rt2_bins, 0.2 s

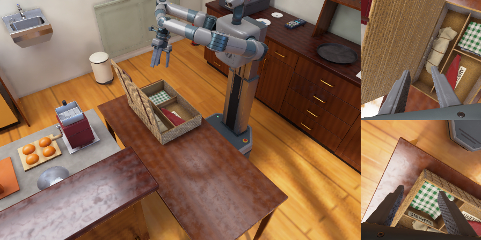R 475 -317 234, 16 7 -98, -37 93 1, 69. L 691 -50 462, 39 4 -92, -79 -50 -36, 43. Base. Camera 1358 1209 1403, -39 -58 -71, -82 57 -1

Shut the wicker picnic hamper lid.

0 131 110 135 129 125 139 115 145 131 142 132 116 105 170 128 128 128
